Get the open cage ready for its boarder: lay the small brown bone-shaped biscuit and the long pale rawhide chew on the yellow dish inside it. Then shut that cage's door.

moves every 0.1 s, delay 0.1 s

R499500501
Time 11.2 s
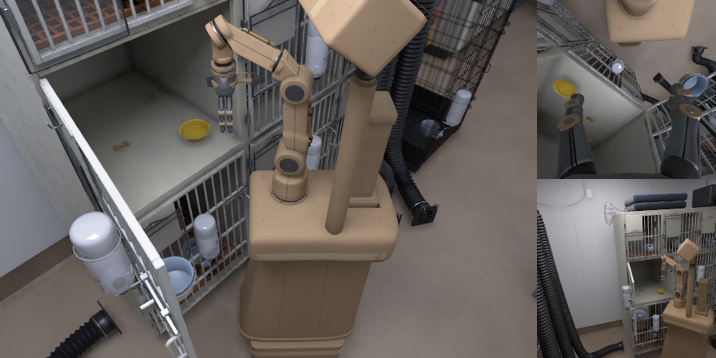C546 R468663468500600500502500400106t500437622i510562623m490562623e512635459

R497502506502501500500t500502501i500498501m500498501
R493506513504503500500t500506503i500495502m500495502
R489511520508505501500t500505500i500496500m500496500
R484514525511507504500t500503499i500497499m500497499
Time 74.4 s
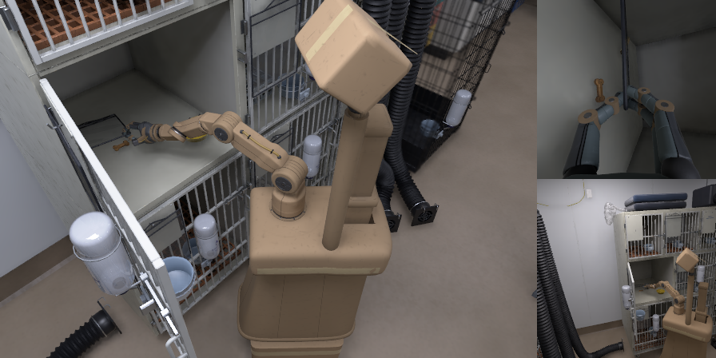C546 R372729524409526533483405527000t500493622i510505622m490505622e465689484

R500500501505502512500
R500500501505502512500
R500500500506502511500
R499500500506502511500
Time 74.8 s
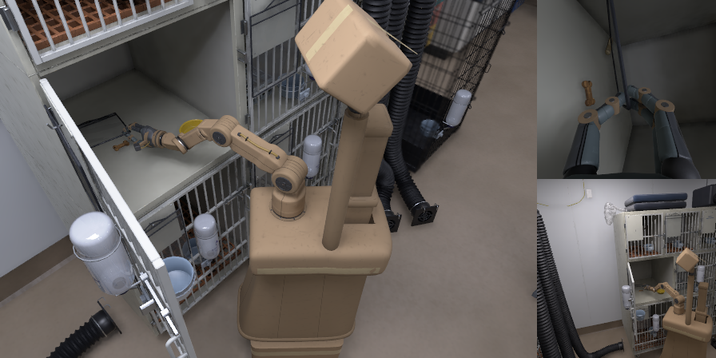C546 R372728524408507537500402519000t500494622i510506622m490506623e463693484

R499496501504502509500
R499492501503501507500
R496490502502499504500t500521488i500480489m500482490
R491490505502498502500
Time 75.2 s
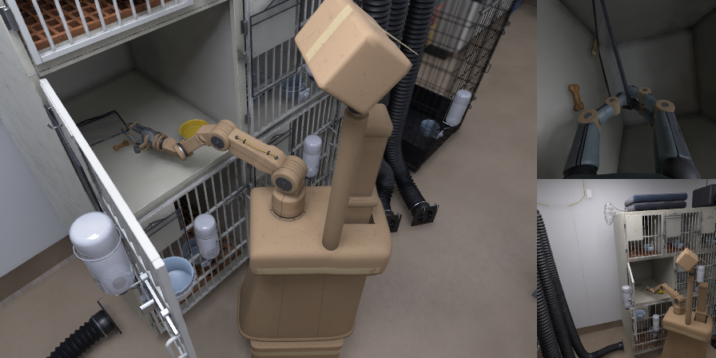C546 R371725524408496538510401514000t500494621i510506623m490507623e462696484

R487498506502497501500
R487506507501496501500
R492511505
R497513502500499500500
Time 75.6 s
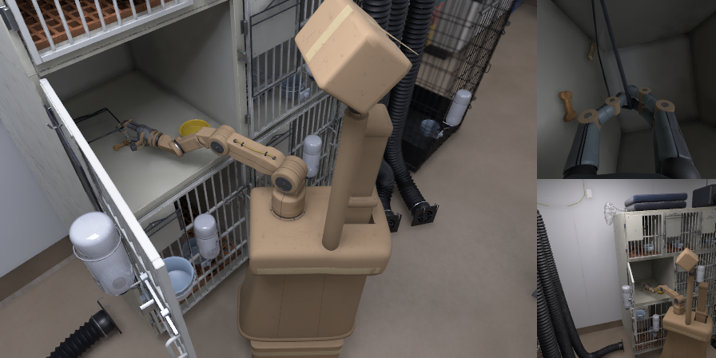C546 R366727527406494534511401512000t500494621i510506623m490507623e461705486

R500511500499499497500
R501509500498499494500
R501507500496498491500
R501505500495498489500
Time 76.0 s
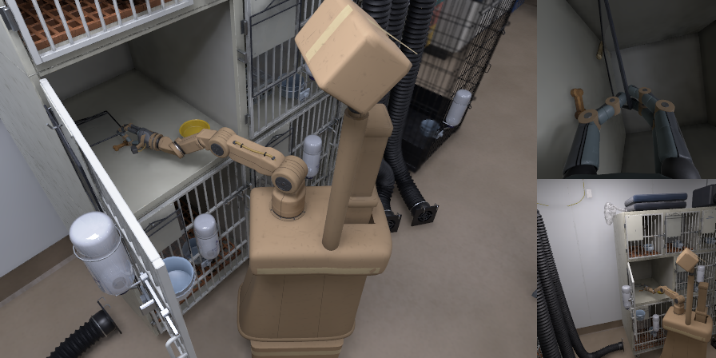C546 R366731526405503532502401516000t500494621i510506623m490507623e461704486

R502505500495498488500
R502505500495497488500
R501504500495497489500
R501504500495498489500
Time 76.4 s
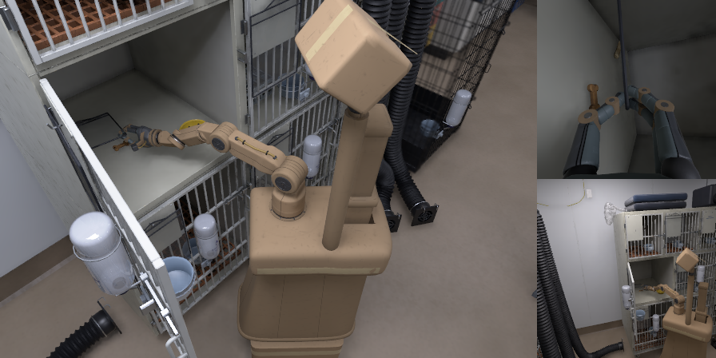C546 R367734526406522528485404523000t500493622i510506623m490506622e462700487

R501505499496498490500
R501504500497498491500t500522486i500482489m500484492
R501503500497498493500
R502502500498499494500
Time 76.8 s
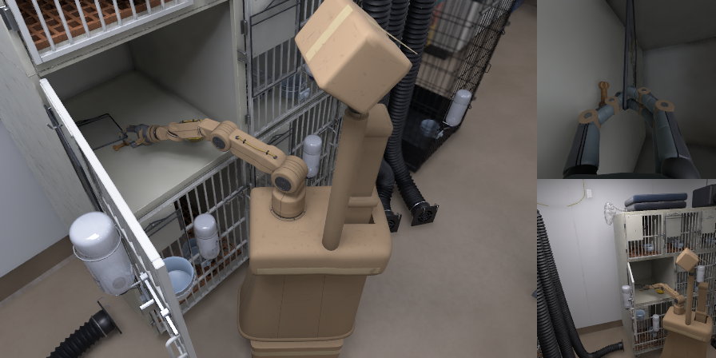C546 R367736526410536524471408528000t500493622i510505622m490505622e463700487

R505499498498500495500
R508497494499500497500
R510495492499500498500
R511495492499500498500
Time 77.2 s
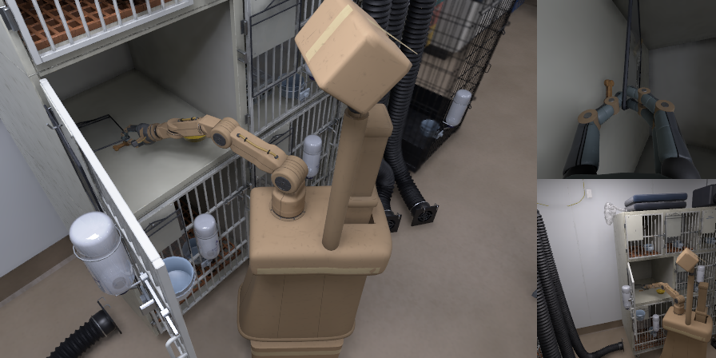C546 R370734524411540524467410529000t500493622i510505622m490505622e464694486

R511496492t500523486i500483491m500485493
R510496493500500498500
R510496493
R510496493499500498500
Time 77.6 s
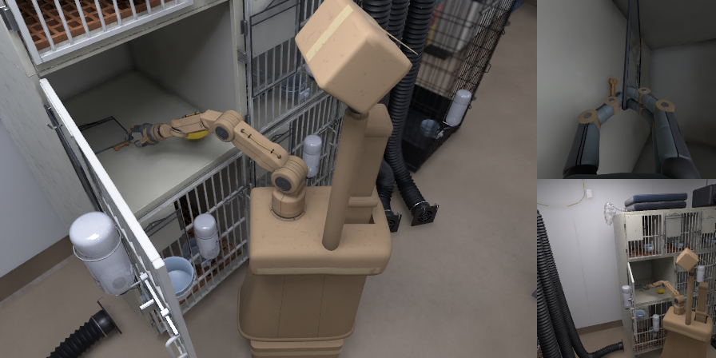C546 R375732521412542524465411529000t500493622i510505622m490505622e467686484

R511496493499500497500
R511495492
R510495492499500498500
R510496493499501498500
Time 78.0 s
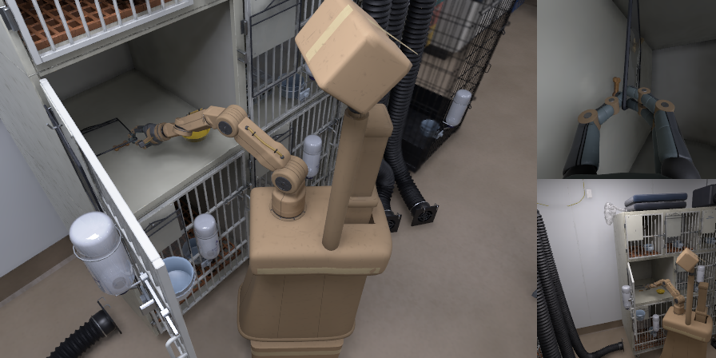C546 R379730517414545523463412531000t500493622i510505622m490505622e470680482

R510496493499501498500
R510496493499500498500
R510496493499500498500
R510496492499500498500
